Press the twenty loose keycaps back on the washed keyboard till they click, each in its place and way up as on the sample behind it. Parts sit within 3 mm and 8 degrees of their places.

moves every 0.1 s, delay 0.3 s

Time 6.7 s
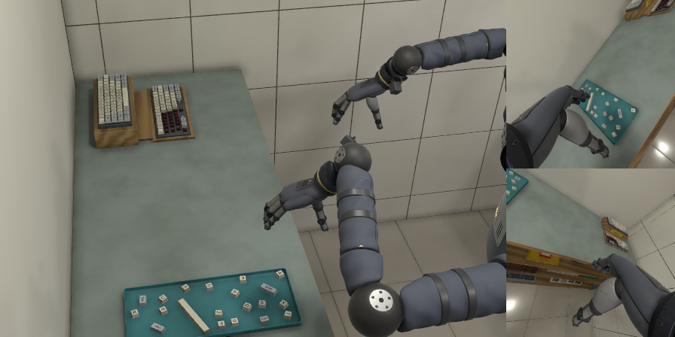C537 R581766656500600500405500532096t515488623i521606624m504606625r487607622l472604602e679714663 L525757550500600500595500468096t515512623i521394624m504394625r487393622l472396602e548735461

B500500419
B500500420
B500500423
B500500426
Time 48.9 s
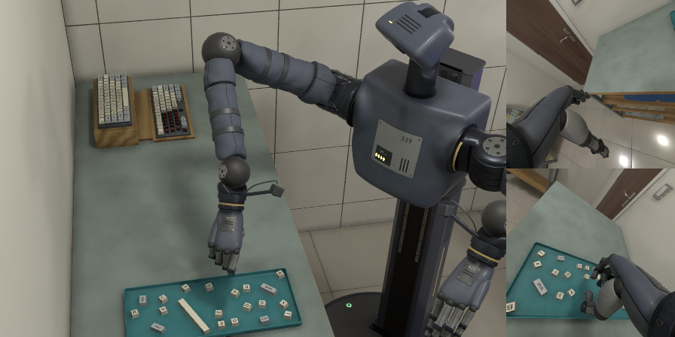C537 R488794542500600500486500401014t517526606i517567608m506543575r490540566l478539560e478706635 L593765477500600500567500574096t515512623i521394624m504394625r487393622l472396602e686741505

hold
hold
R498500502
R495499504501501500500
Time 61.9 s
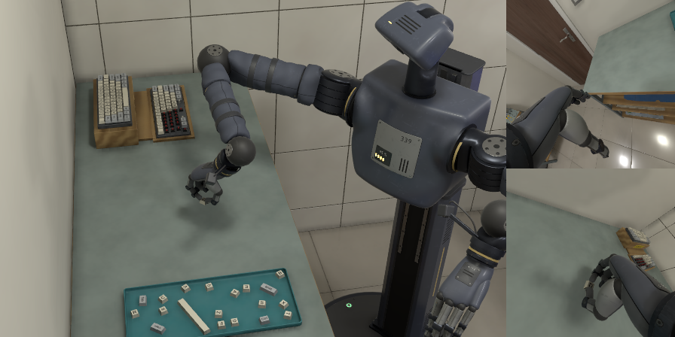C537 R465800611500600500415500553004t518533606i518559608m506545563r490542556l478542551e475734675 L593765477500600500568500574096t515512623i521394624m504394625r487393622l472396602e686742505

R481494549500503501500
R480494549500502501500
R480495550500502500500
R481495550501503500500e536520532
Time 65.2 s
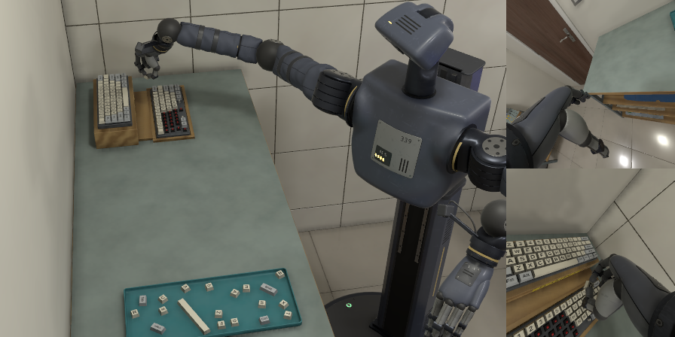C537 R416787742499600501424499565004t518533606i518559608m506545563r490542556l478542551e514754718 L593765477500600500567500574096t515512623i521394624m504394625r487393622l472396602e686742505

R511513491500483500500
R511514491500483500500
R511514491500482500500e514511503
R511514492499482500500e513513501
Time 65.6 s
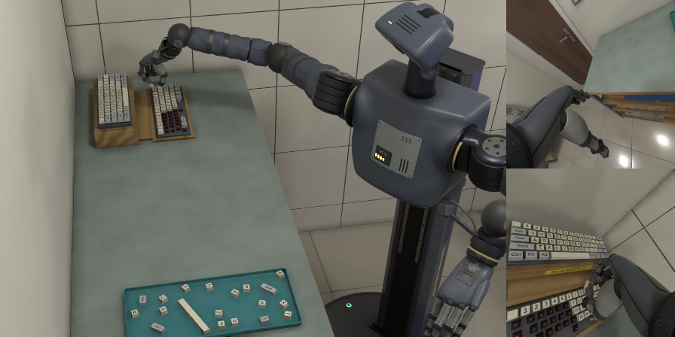C537 R420793738499600501410499544004t518533606i518559608m506545563r490542556l478542551e522758721 L593765477500600500567500574096t515512623i521394624m504394625r487393622l472396602e686742505

R511514491499483500500
R511515491500483500500
R511516492500483500500
R510517492500483500500
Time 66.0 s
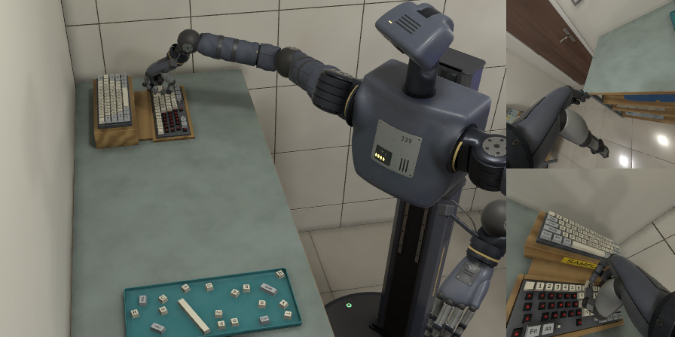C537 R425799734499600500402499519004t518533606i518559608m506545563r490542556l478542551e528763722 L593765477500600500567500574096t515512623i521394624m504394625r487393622l472396602e686741505

R510518492500484500500
R509519493499485500500
R507515494499489500500
R504511496500493500500
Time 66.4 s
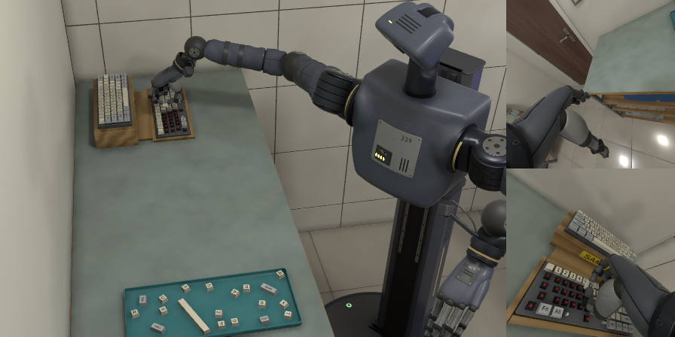C537 R430807730499600501400499493004t518533606i518559608m506545563r490542556l478542551e532766722 L593765477500600500567500574096t515512623i521394624m504394625r487393622l472396602e686741505

R502506498
R501502500
hold
hold
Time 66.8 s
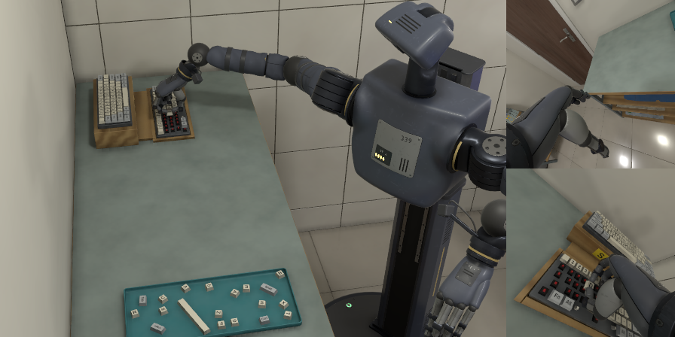C537 R432812728499600500402499482004t518533606i518559608m506545563r490542556l478542551e533769722 L593765477500600500567500574096t515512623i521394624m504394625r487393622l472396602e686741505

hold
R501502500500499499500
R502505500
R501506500
R500507500
R500506500
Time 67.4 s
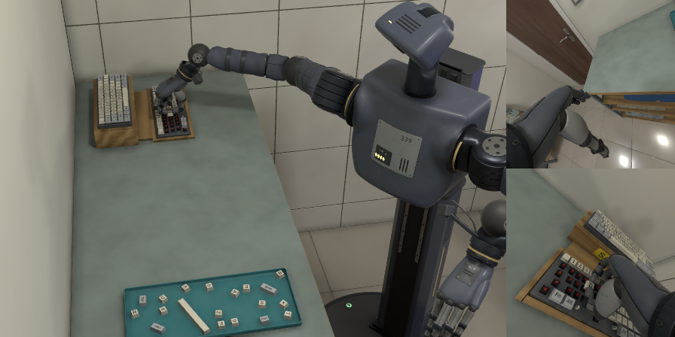C537 R432813729500600500402500481004t518533606i518559608m506545563r490542556l478542551e533769722 L593765477500600500567500574096t515512623i521394624m504394625r487393622l472396602e686741505

R500505500
hold
Rt500502499i501495498r500501499
Rt500501499i500498499
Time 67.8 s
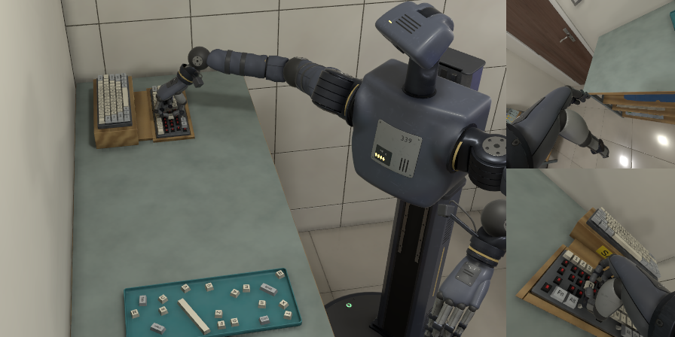C537 R432816729500600500402500481004t518533606i518559608m506545563r490542556l478542551e533770721 L593765477500600500567500574096t515512623i521394624m504394625r487393622l472396602e686741505

Rt500499500i500501500r500499500
Rt500498500i500502500r500499500
Ri500502500
Rt499500500i500502500m500499505r500498503l500499501
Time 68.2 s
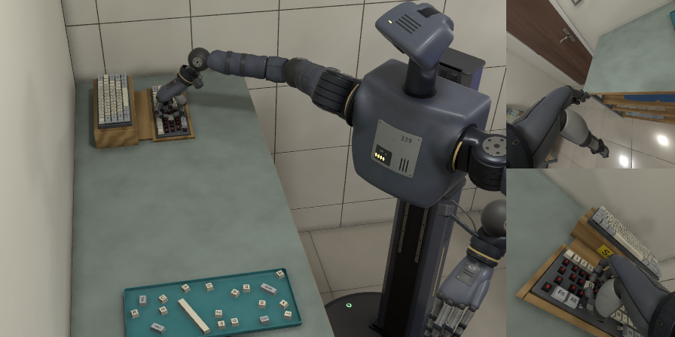C537 R432816729500600500402500481004t518533606i518559608m506545563r490543556l478542551e533770721 L593765477500600500567500574096t515512623i521394624m504394625r487393622l472396602e686741505

Rt500501500m500500506r500499506l501498505
R500501500t500501500m500500506l500499504
Ri499501500m500500505r500500503
Rm500499505r500500502l500500502
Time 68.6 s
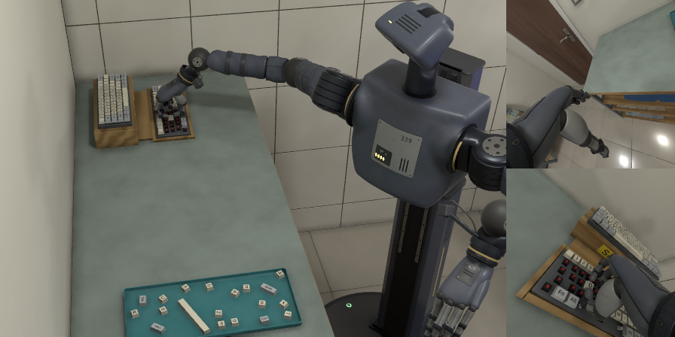C537 R432816729500600500402500481007t518531606i518561608m506544566r490540558l478541552e533770721 L593765477500600500567500574096t515512623i521394624m504394625r487393622l472396602e686741505

Rr500500502
R500499500r500500502
R501491498r500500502l500500502
R502483493500499500500r500500502e502497502
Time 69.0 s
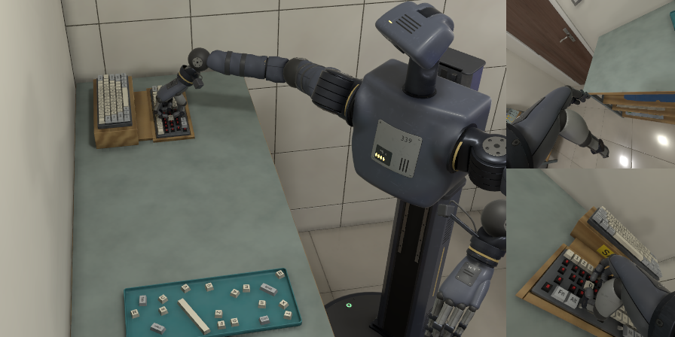C537 R432816729500600500402500481006t518532607i518562608m506544573r490540563l478540556e533770721 L593765477500600500567500574096t515512623i521394624m504394625r487393622l472396602e686741505

R506482476500498500500e507500502
R510485460500498500500t500498500i500501500
R513489452500497500500
R513492448500496499500l501499501
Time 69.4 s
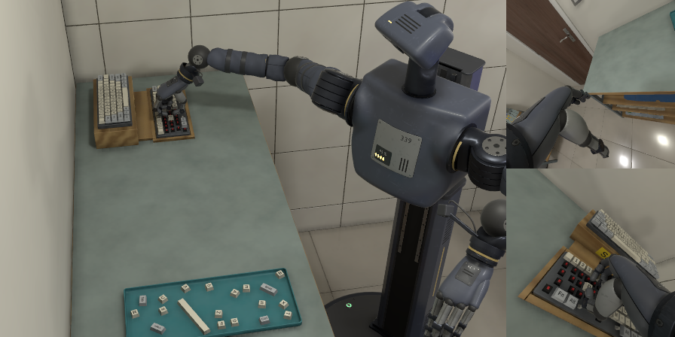C537 R433811724500600500402500479006t518532607i518563608m506544574r490540566l478540559e535769722 L593765477500600500567500574096t515512623i521394624m504394625r487393622l472396602e686741505

R513496447499497499500e506501501
R513498447499497500500e503504499
R513499447500496500500e500503499
R514500447500496500500e496501499
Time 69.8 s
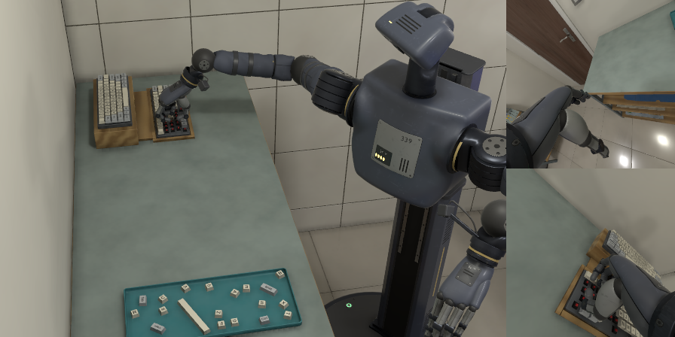C537 R438807704500600500403500475008t518530606i518564608m506544574r490540566l479539559e539769723 L593765477500600500567500574096t515512623i521394624m504394625r487393622l472396602e686742505

R514500447499497500500e492501498
R513499447499497500500e488500497
R512500447500496500500e483499496
R512500447500496499500e477498495
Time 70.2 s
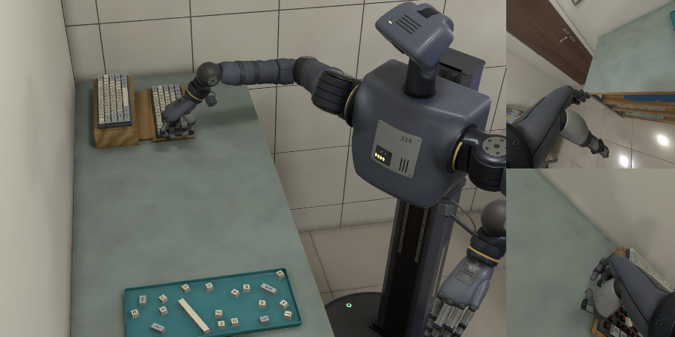C537 R444807681500600500404500470008t518530606i518564608m506544574r490540566l479539560e538770723 L593765477500600500567500574096t515512623i521394624m504394625r487393622l472396602e686742505

R512500446499497499500e473497494
R512500446499497500500e469494492
R511500447500496500500e465491490
R510499447500496500500e458480487
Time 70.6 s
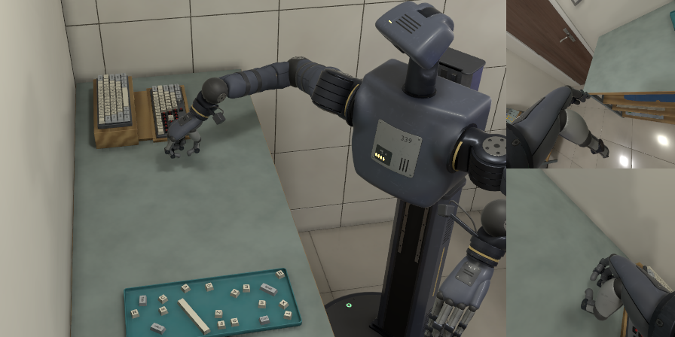C537 R450807654501600500406500465008t518530606i518564608m506544574r490540566l479539560e528769720 L593765477500600500567500574096t515512623i521394624m504394625r487393622l472396602e686742505

R509499447500497500500e450464483
R509500446500497500500e446454478
R509500445499497500500e446456467
R508500445499497500500e448463458
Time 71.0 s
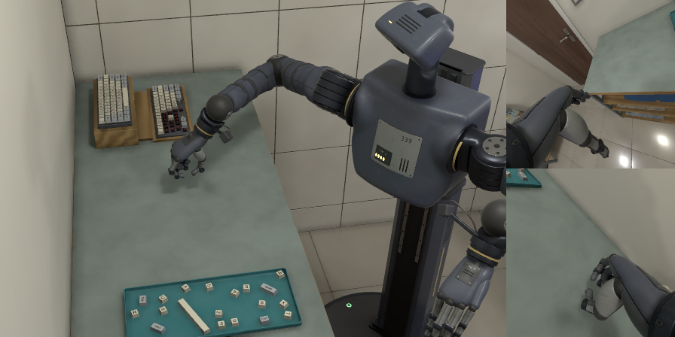C537 R454807634500600500408500461008t518530606i518564608m506544574r490540566l479539560e510759715 L593765477500600500567500574096t515512623i521394624m504394625r487393622l472396602e686741505

R506500445499496500500e454470452
R506500445499496500500e459477448
R505499445500497500500e465482445
R505500445500497500500e471486443 L500500500
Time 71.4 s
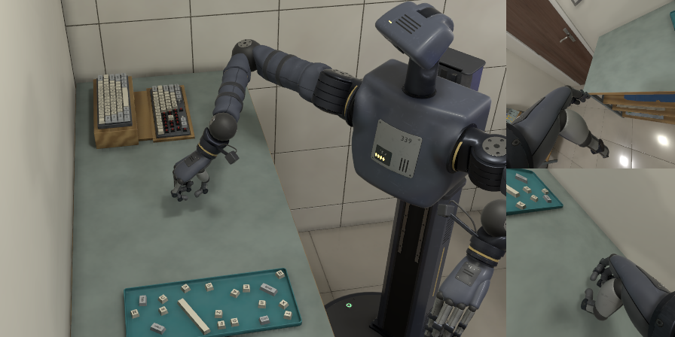C537 R458807609500600500410500456008t518530606i518564608m506544574r490540566l479539560e487742697 L593765477500600500567500574096t515512623i521394624m504394625r487393622l472396602e686742505

R504499445500496500500e477486444
R504499445499496500500e483489444
R504500446499497500500e488492444
R504500446500497500500
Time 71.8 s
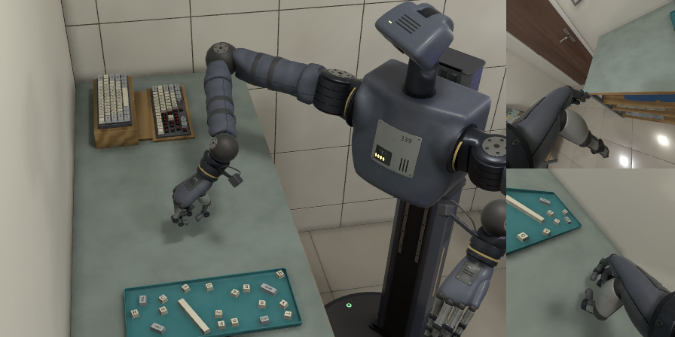C537 R460807585500600500413500451008t518530606i518564608m506544574r490540566l479539560e474735672 L593765477500600500567500574096t515512623i521394624m504394625r487393622l472396602e686741505

R504499445500497500500
R504501446499497500500
R503505447499496500500e503503450
R503509448500496501500e507503448
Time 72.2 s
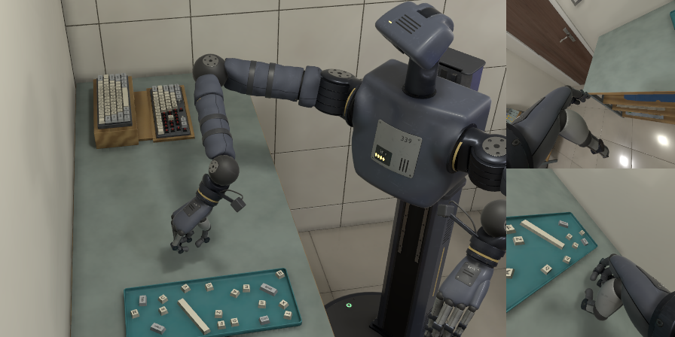C537 R462807561501600500415501447008t518530606i518564608m506544574r490540566l479539560e470733647 L593765477500600500567500574096t515512623i521394624m504394625r487393622l472396602e686741505

R503513450500497501500
R503516455499497500500
R502513467499498500500
R501509480
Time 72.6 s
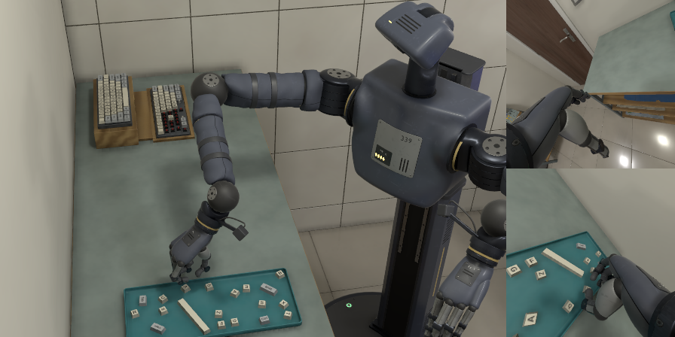C537 R463810537500600501418501443008t518530606i518564608m506544574r490540566l479539560e473735624 L593765477500600500567500574096t515512623i521394624m504394625r487393622l472396602e686742505

R500504491
R499501498
hold
hold
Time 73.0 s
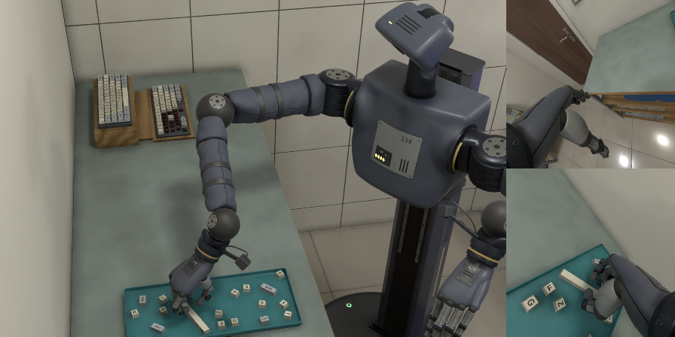C537 R464815524501600500419501441008t518530606i518564608m506544574r490540566l479539560e476739615 L593765477500600500567500574096t515512623i521394624m504394625r487393622l472396602e686742505

hold
R500505501
R500509501500499501500
R500510501
R500508500
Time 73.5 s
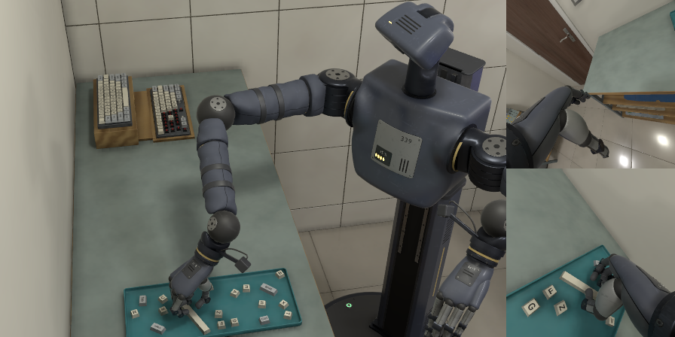C537 R464815524500600500419500441008t518530606i518564608m506544574r490540566l479539560e476739615 L593765477500600500567500574096t515512623i521394624m504394625r487393622l472396602e686742505

R500506500
R500504500
hold
hold
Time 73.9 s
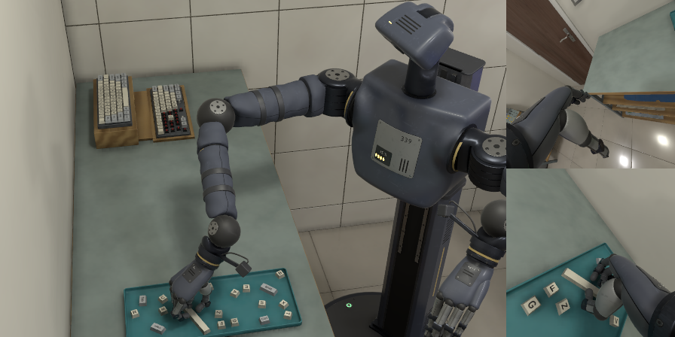C537 R464819524500600500420500440008t518530606i518564608m506544574r490540566l479539560e476741614 L593765477500600500567500574096t515512623i521394624m504394625r487393622l472396602e686742505

Rt500504500i501495500
Rt500505500
Ri501495500
Rt499500500i500497500
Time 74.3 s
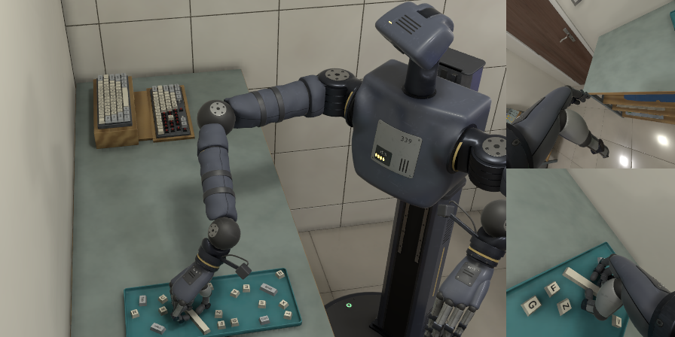C537 R464820524500600500420500440007t518531607i518562608m506544574r490540566l479539560e476742614 L593765477500600500567500574096t515512623i521394624m504394625r487393622l472396602e686742505

Rt500500498i500497498
Rt500503497i500495496m500500498r500500498l500501498
Rt501506497i501494497m500500497r500500497l501500497
Rm500500497r500500497l501500497
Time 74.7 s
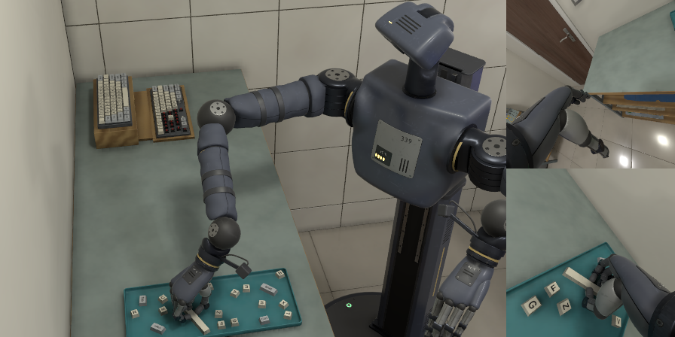C537 R464820524500600500420500440004t517532607i518559609m506544574r490540566l479539560e476742614 L593765477500600500567500574096t515512623i521394624m504394625r487393622l472396602e686742505

Ri501493497m500500497r500500497l501500497
Rm500500497r500500497
Rt500506497m500500497r500500497l500500498
R500499501m500500497r500500497l500500498
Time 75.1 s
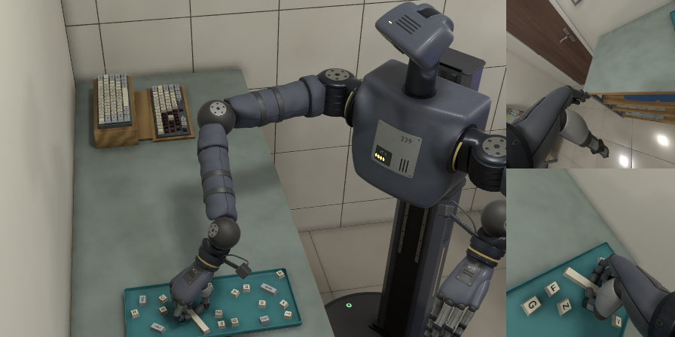C537 R464820524500600500420500440004t518533607i518559608m507544570r490540562l479539556e476742614 L593765477500600500567500574096t515512623i521394624m504394625r487393622l472396602e686742505

R500491503e499492503
R500483507m500500497r500501498l500501498e497487508
R499479522500501500500e492485524
R499478539500502500500e489484536
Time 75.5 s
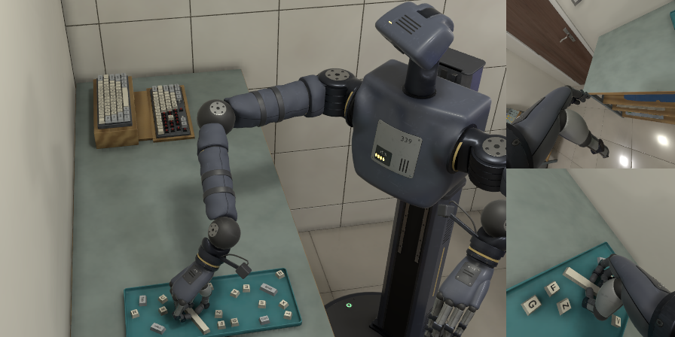C537 R464818525500600500420500440004t518533607i518559608m507544566r491540559l479539553e476740615 L593765477500600500567500574096t515512623i521394624m504394625r487393622l472396602e686742505

R498481549500503500500m500501498r499501499l500501499e489484546
R498484553500503500500
R499491554500503499500
R499496555501503499500r500501499l500501499
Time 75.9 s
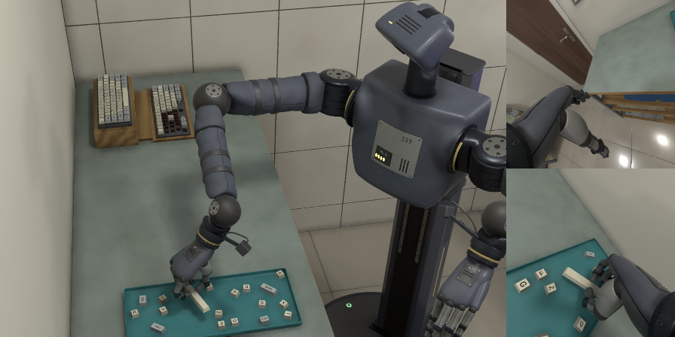C537 R463810539499600499418499442004t518533607i518559608m507544564r490541558l479541552e472733629 L593765477500600500567500574096t515512623i521394624m504394625r487393622l472396602e686742505

R498499556501503500500
R498500556501503500500
R498500555500503500500e509503555
R498500555500503500500
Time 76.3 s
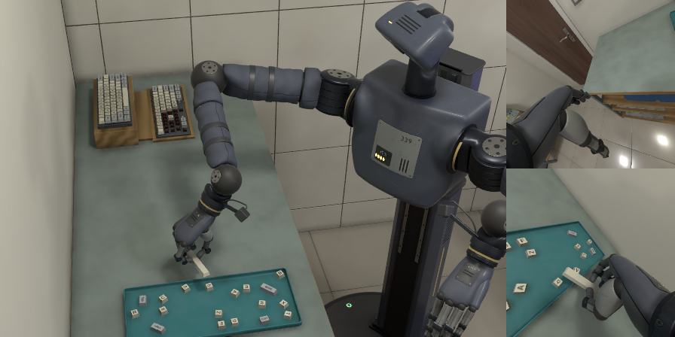C537 R463807566499600500415499447004t518533607i518559608m507545563r490542556l478542551e470733653 L593765477500600500567500574096t515512623i521394624m504394625r487393622l472396602e686742505

R499500555501503499500
R499500555501503499500
R498500555500503500500
R497500555500504500500
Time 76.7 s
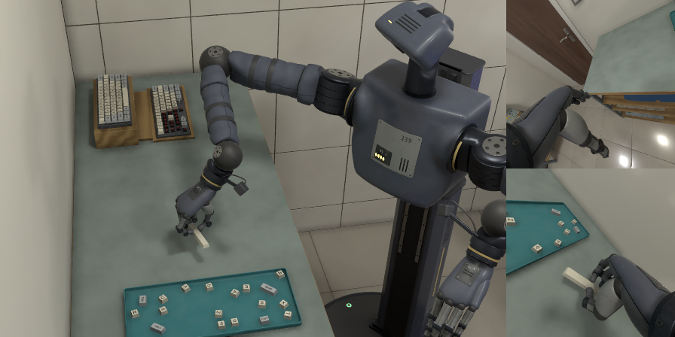C537 R462807588500600500413499450004t518533607i518559608m507545563r490542556l478542551e476736679 L593765477500600500568500574096t515512623i521394624m504394625r487393622l472396602e686741505

R496500555501504500500
R496500555501503500500e549522549
R495501555500503500500e553523542
R495500554500503500500e554519536
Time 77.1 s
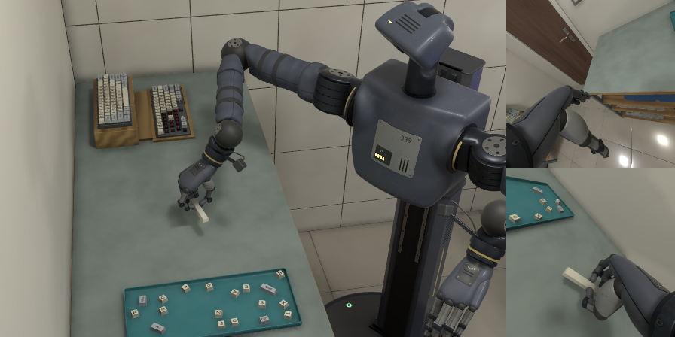C537 R461807612499600500411499455004t518533607i518559608m507545563r490542556l478542551e492744703 L593765477500600500567500574096t515512623i521394624m504394625r487393622l472396602e686741505

R494500555501503499500e552513529
R493500555501503500500e550507523
R493500554500504500500e547504518
R492500554500504500500e543502514
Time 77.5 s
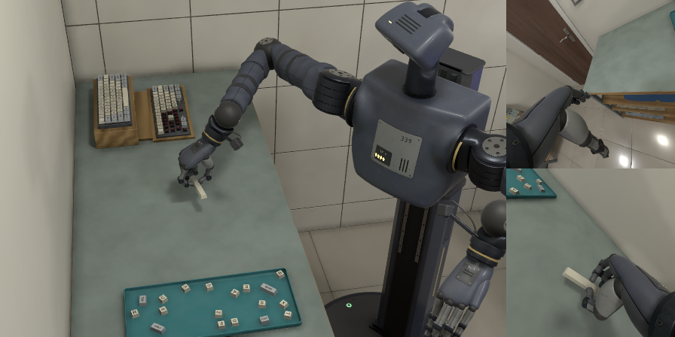C537 R459807636500600500409500459004t518533607i518559608m507545563r490542556l478542551e516753720 L593765477500600500567500574096t515512623i521394624m504394625r487393622l472396602e686742505

R491500555500503500500e538499510
R490500554500503500500e533496508
R490501554501503500500e526496505
R490500554501503500500e520495503
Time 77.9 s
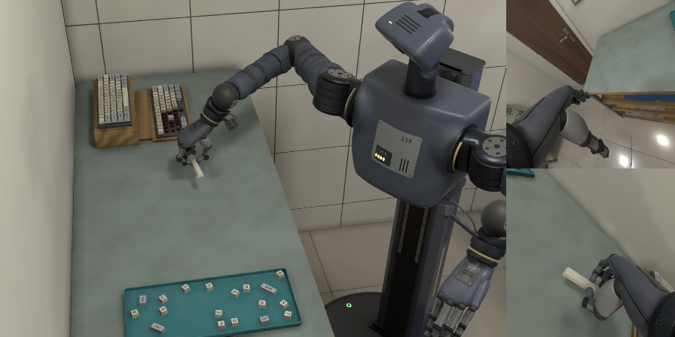C537 R455807661500600500407500464004t518533607i518559608m507545563r490542556l478542551e536754726 L593765477500600500567500574096t515512623i521394624m504394625r487393622l472396602e686742505

R489500554500503500500e516497502
R489500554500503500500e512500501
R489500554501503500500e509500501
R489500554501503501500e504502500
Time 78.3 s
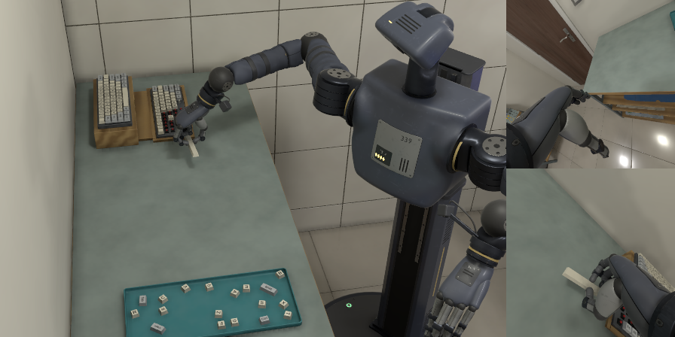C537 R451807684500600500405500468004t518533607i518559608m507545563r490542556l478542551e545752728 L593765477500600500567500574096t515512623i521394624m504394625r487393622l472396602e686741505

R489501554500503500500e499505499
R489501553500504500500
R489503553501503500500
R489506553501503500500
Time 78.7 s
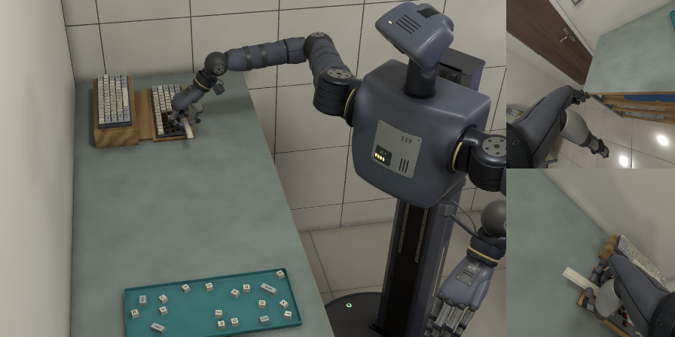C537 R446807709500600500404500473004t518533607i518559608m507545563r490542556l478542551e547753728 L593765477500600500567500574096t515512623i521394624m504394625r487393622l472396602e686741505

R489509550500503500500
R491511545500503500500
R493509535
R496506523501502500500
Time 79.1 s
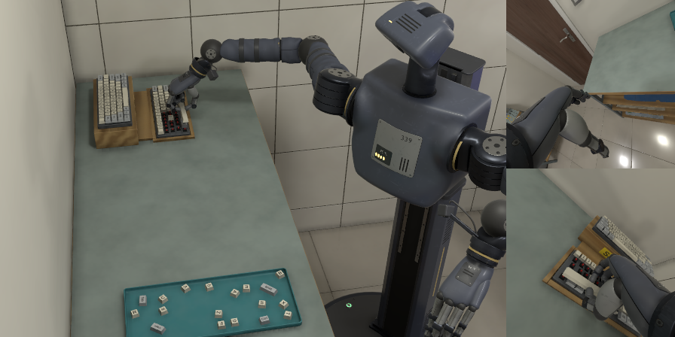C537 R441809732500600499403500477004t518533607i518559608m507545563r490542556l478542551e542756727 L593765477500600500567500574096t515512623i521394624m504394625r487393622l472396602e686741505

R498503511
hold
R500499500
hold
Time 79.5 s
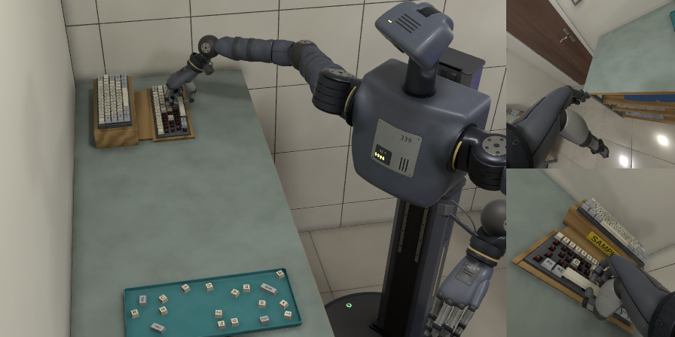C537 R439813743500600500402500480004t518533607i518559608m507545563r490542556l478542551e537758726 L593765477500600500567500574096t515512623i521394624m504394625r487393622l472396602e686741505

hold
R500502500
R500503501
R500504501
R500505500
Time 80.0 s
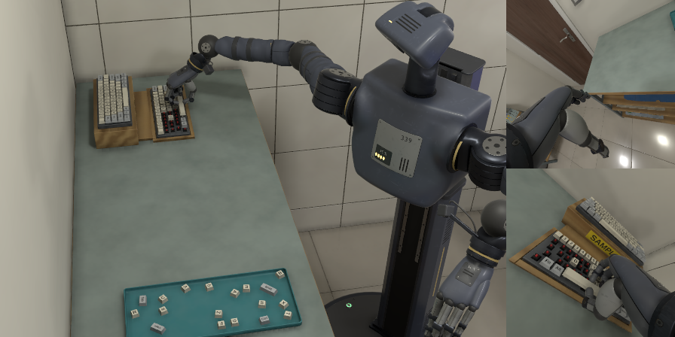C537 R439813743500600500402500480004t518533607i518559608m507545563r490542556l478542551e537758726 L593765477500600500567500574096t515512623i521394624m504394625r487393622l472396602e686741505

R500504500
R500503500
hold
R499501499
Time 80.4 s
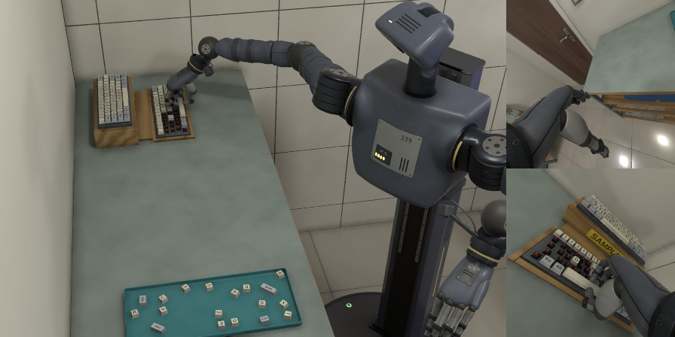C537 R439815743500600500402500480004t518533607i518559608m507545563r490542556l478542551e537759725 L593765477500600500567500574096t515512623i521394624m504394625r487393622l472396602e686741505

R499502500
R499502500
R500502500
R500502500t500505497i501495497r500501500
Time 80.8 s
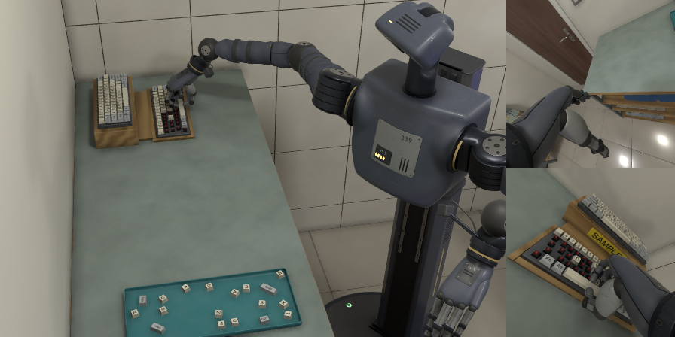C537 R439815743500600500402500480004t518533607i518559608m507545563r490542556l478542551e536759725 L593765477500600500567500574096t515512623i521394624m504394625r487393622l472396602e686741505

R500501500t500502499i500498499
Rt500499500i500501500r500499500
Rt500497501i500502500r500499500
Ri500503500
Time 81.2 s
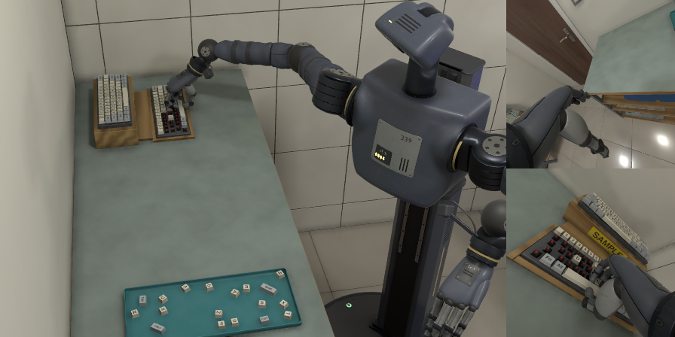C537 R439816743500600500402500480004t518533607i518559608m507545563r490543556l478542551e536760725 L593765477500600500567500574096t515512623i521394624m504394625r487393622l472396602e686741505

Rt500499500
Rt500501499
hold
hold
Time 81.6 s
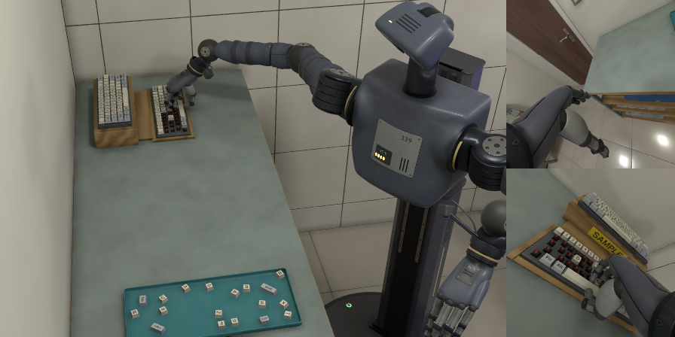C537 R439816743500600500402500480008t518530608i518561608m507545563r490542556l478542551e536759725 L593765477500600500567500574096t515512623i521394624m504394625r487393622l472396602e686741505

R500491498i499500500
R500483493500499500500
R501483477500497500500i500501500m500499505r500498502l500499501
R501486460500495500500t500499500i500502500m500498507r500499506l501498505
R501489451500494500500m500498507r500499506l500498504
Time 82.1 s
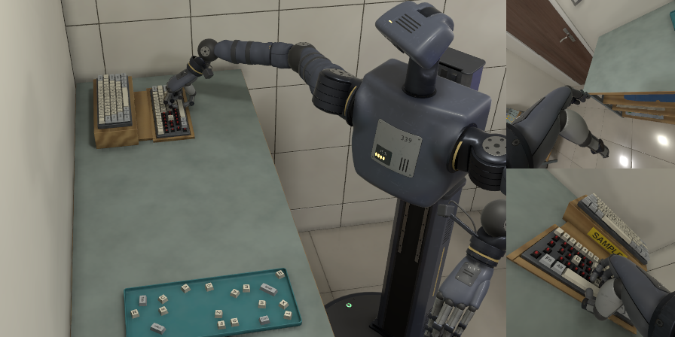C537 R439814742500600500402500480007t518531607i518562608m507545563r490542556l478542551e537758726 L593765477500600500567500574096t515512623i521394624m504394625r487393622l472396602e686741505

R502491447499494500500m500500506l500500504
R502495446499494500500m500501504r500500502l500499504e503498501
R502498446500494500500m500501503r500500502l501499504
R501499446500494500500r500500502
